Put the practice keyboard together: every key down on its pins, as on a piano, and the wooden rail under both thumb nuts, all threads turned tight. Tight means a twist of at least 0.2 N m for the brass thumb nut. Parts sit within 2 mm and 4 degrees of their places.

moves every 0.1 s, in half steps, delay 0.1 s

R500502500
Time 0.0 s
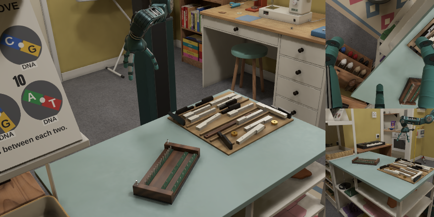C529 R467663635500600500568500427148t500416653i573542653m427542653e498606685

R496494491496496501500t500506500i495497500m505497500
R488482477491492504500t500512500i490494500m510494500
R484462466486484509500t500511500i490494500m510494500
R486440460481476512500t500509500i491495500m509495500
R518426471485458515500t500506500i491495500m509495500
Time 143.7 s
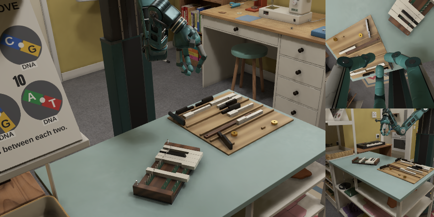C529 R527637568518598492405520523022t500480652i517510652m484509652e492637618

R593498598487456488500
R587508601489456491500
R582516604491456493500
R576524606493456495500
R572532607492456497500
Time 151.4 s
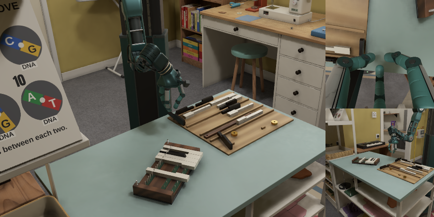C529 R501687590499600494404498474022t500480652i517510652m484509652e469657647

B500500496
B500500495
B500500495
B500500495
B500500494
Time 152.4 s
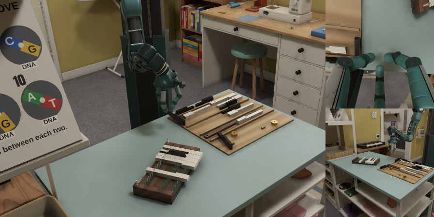C529 R497687589499600494403498478022t500480652i517510652m484509652e467657647

B500500491
B500500491
B500500491
B500500491
B500500491
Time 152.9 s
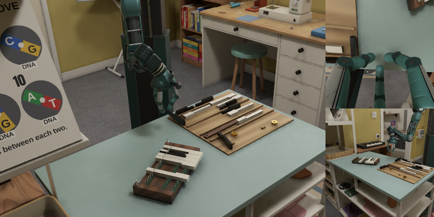C529 R493687588499600494402498481022t500480652i517510652m484509652e466657647

B500500491
B500500490
B500500490
B500500490
B500500491
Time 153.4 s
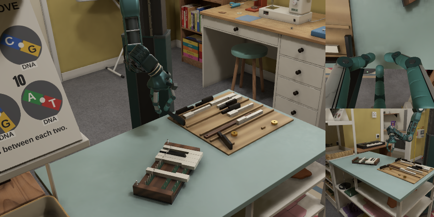C529 R490687587499600494401498484022t500480652i517510652m484509652e465657647

B500500491
B500500491
B500500491
B500500491
B500500491
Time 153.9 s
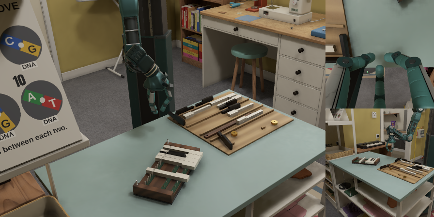C529 R487687586498600494401498487022t500480652i517510652m484509652e463657647

B500500491
B500500492
B500500493
B500500493
B500500493
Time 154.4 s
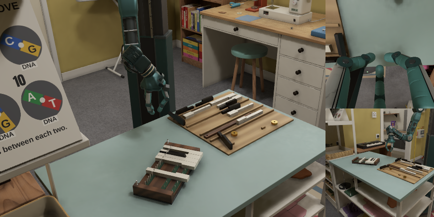C529 R484687586498600494401498490022t500480652i517510652m484509652e462657647

B500500494
B500500495
B500500495
B500500495
B500500496
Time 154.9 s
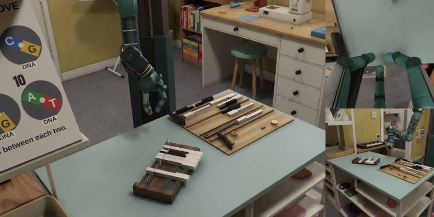C529 R481687585498600494400498492022t500480652i517510652m484509652e461657647

B500500497
B500500497
hold
B500500498
hold
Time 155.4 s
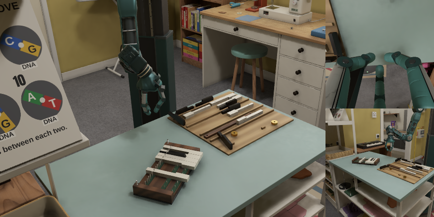C529 R480687585498600494400498493022t500480652i517510652m484509652e461657647

hold
B500500498
B500500497
hold
B500500498
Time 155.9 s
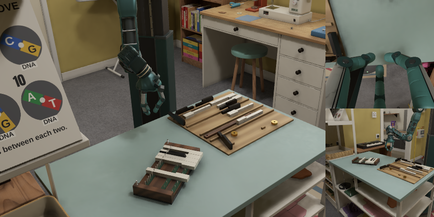C529 R480687585498600494400498494022t500480652i517510652m484509652e460657647

B500500497
B500500496
B500500494
B500500493
B500500491
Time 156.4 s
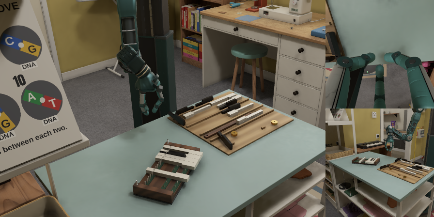C529 R478687585498600494400498495022t500480652i517510652m484509652e460657647

B500500490
B500500488
B500500487
B500500486
B500500485
